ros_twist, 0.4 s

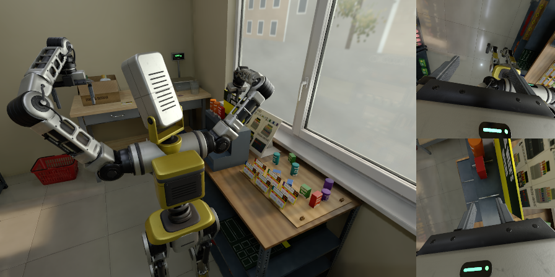R 432 -517 437, 46 -2 -89, -4 -100 0, 44. L 273 298 584, 0 0 -100, 0 -100 0, 110. Base. Camera -707 174 874, 80 -37 -48, -42 -91 0

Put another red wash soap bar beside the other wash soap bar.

right_twist: {linear: {x: 0.000, y: 0.000, z: 0.000}, angular: {x: 0.00, y: 0.00, z: 0.00}}
right_gripper: {position: 0.044}
left_twist: {linear: {x: 0.000, y: 0.000, z: 0.000}, angular: {x: 0.00, y: 0.00, z: 0.00}}
left_gripper: {position: 0.110}
cmd_vel: {linear: {x: -0.295, y: 0.000}, angular: {z: 0.002}}
